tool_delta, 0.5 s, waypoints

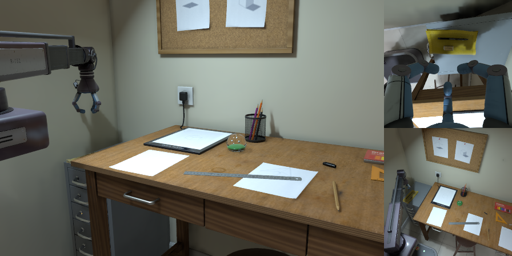R -451 273 1492, 0 100 0, 93 0 36, 39, tips 0 -27 133, 24 14 133, -24 14 133. Camera 1112, 0 23 97, 100 2 0

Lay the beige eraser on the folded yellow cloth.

done
